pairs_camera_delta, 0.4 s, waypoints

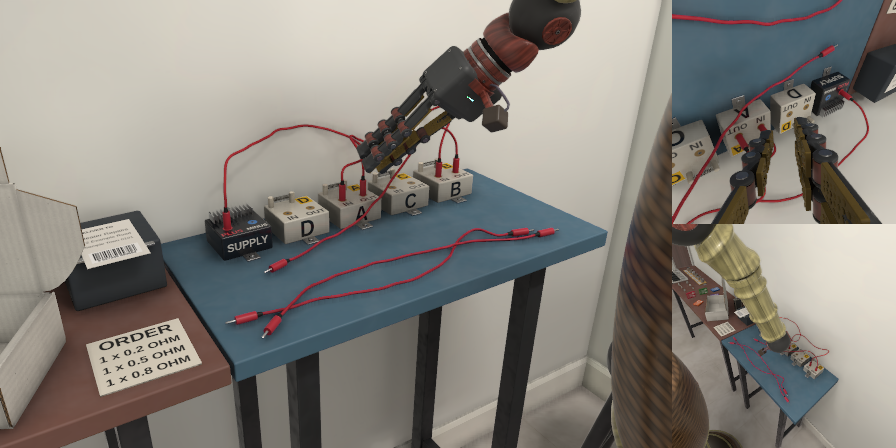R 63 -96 861, -68 57 47, -68 -25 -69, 23. Camera 1179, -1 -90 -44

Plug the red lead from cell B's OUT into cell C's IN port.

position x=-40 y=+16 z=-21 rotation rx=+14.4 ry=-19.5 rz=-27.0
